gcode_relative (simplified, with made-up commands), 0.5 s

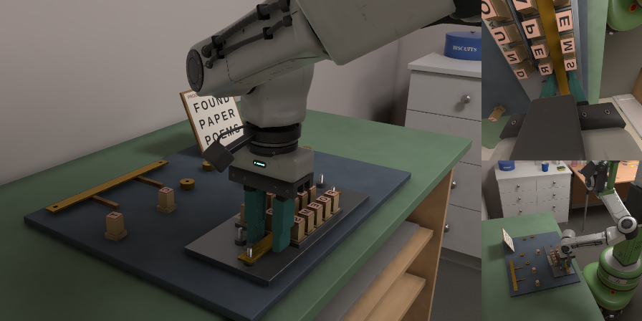R 583 162 46, 1 0 -100, -99 14 -1, 29. Base. Camera 335 718 385, 43 -83 -36, -89 -46 0

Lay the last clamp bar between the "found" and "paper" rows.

G91 G1 X60.3 Y-27.4 Z55.0 A0.2 B0.3 C34.6 S28.6
